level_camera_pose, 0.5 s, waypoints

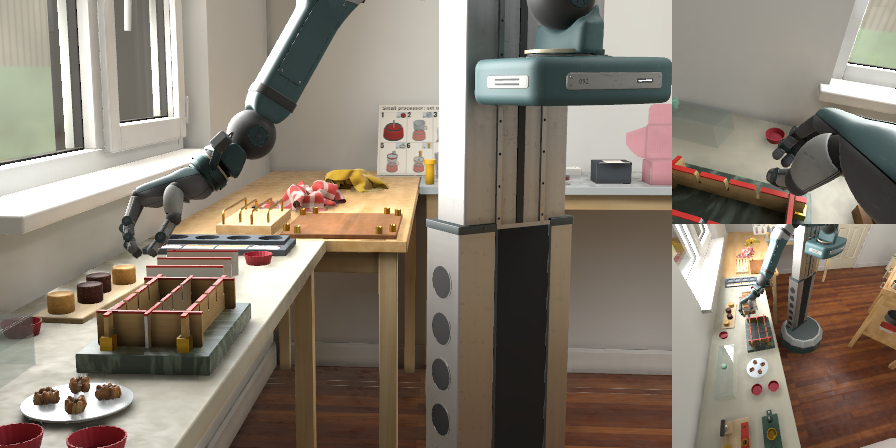R -281 233 1269, -19 82 -54, -97 -6 24, 13, tips 15 33 124, 22 60 125, 5 60 126. Base. Camera 356, 0 16 99, 100 1 0
R430558567481582446403494524013t500500500i500500500m500500500 B500500500

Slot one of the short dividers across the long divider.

R419558583479585452405493530013i500501499
